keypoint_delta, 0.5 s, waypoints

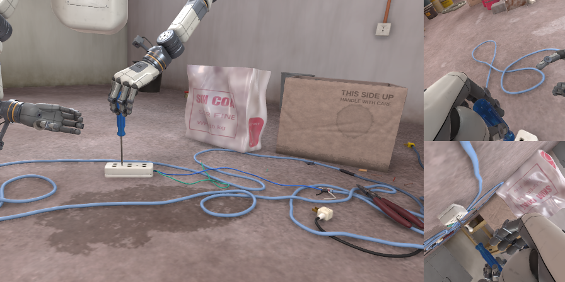R -380 207 788, 83 -3 -56, 54 28 79, 50, tips 15 14 124, 21 79 125, 4 79 125, -12 80 122, -27 82 109. L -233 143 782, -27 96 6, 52 10 85, 10, tips 16 -34 123, 21 -57 126, 4 -61 124, -13 -52 122, -28 -55 109. Camera 329, 2 26 96, 100 -7 0

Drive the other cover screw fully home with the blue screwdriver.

R500500500503501503498499496t500500500i500500500m500500500r500500500 L489501483531499520522501560t499471487i499514494m501516493r500501500l500499500
